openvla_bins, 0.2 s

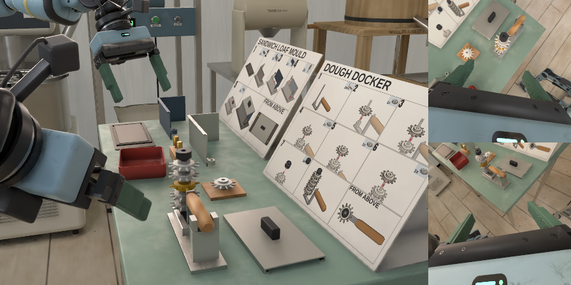R -126 52 455, 26 38 89, 93 16 -34, 110. L -140 -103 889, 40 91 -10, -74 26 -62, 101. Camera 434, -1 -94 -33

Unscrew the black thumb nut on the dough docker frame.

128 128 128 128 128 128 255 152 145 107 134 126 138 225
